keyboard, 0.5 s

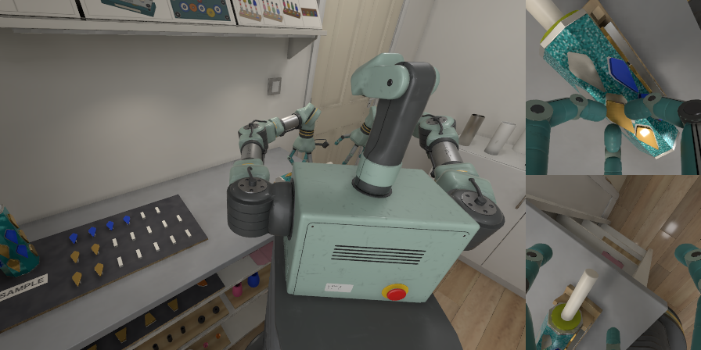R 441 523 1044, -23 93 30, 56 38 -73, 139, tips 0 -77 147, 67 39 146, -67 38 146. L 197 539 926, 0 100 0, 47 0 -88, 20, tips 0 21 133, 15 -8 132, -14 -9 132. Base. Camera 659, 3 54 84, 100 -5 0

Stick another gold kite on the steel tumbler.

L> a1 f20 s1 q2 x15
